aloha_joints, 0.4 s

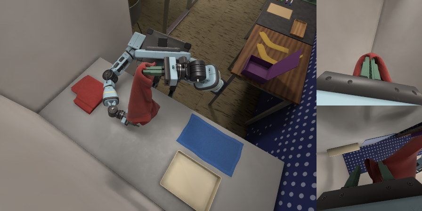R joints 109 19 -75 65 -30 55 -80, 614 61 900, -13 98 -17, -99 -13 1, 51. L joints -12 145 103 67 136 -48 -15, 554 107 1444, 48 -88 0, -88 -48 -1, 3. Torso joints 279. Base. Camera 870 302 1907, -40 -16 -90, -45 89 4
[-0.217, 2.529, 1.791, 1.161, 2.374, -0.829, -0.262, 0.03, 1.907, 0.331, -1.315, 1.127, -0.532, 0.967, -1.397, 0.46, 0.279, 0.000, 0.000, 0.000]

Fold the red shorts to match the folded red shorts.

[-0.219, 2.528, 1.794, 1.162, 2.375, -0.826, -0.263, 0.00, 1.908, 0.332, -1.315, 1.130, -0.533, 0.965, -1.396, 0.46, 0.279, 0.000, 0.000, 0.000]
